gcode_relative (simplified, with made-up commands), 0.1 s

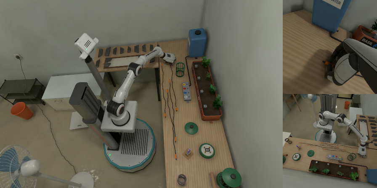R 485 758 0, -1 24 -97, 100 8 0, 0, tips 25 53 153, 27 78 155, 9 61 100, -14 57 89, -30 56 80. Base. Camera 503 -638 1402, -18 55 -81, 98 10 -14

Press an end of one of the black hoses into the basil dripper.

G91 G1 X0.0 Y-0.1 Z6.2 A0.0 B0.0 C0.0 S0.6
M100 (middle) 0.0 0.1 -1.1
M100 (ring) 0.1 0.4 -1.1
